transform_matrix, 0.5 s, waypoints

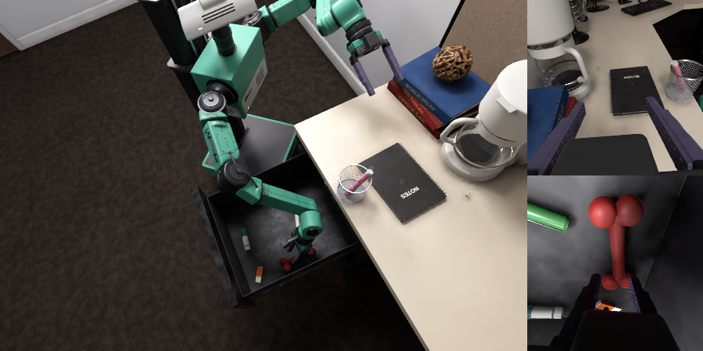R 435 -506 59, -21 -38 -90, 70 -70 13, 38. L 574 -50 542, 66 -60 -46, -67 -74 0, 80. Camera 558 -660 1184, -28 35 -89, 92 37 -15
right matrix: 0.683 0.701 -0.207 0.435 0.604 -0.701 -0.380 -0.506 -0.411 0.135 -0.901 0.059; gripper: 0.038
left matrix: 0.343 -0.671 0.657 0.574 -0.310 -0.741 -0.596 -0.050 0.887 0.001 -0.462 0.542; gripper: 0.080

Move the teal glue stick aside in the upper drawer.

right matrix: 0.929 0.307 -0.204 0.405 0.243 -0.926 -0.288 -0.503 -0.278 0.218 -0.936 0.078; gripper: 0.046
left matrix: 0.344 -0.671 0.657 0.575 -0.309 -0.742 -0.595 -0.050 0.886 0.002 -0.463 0.542
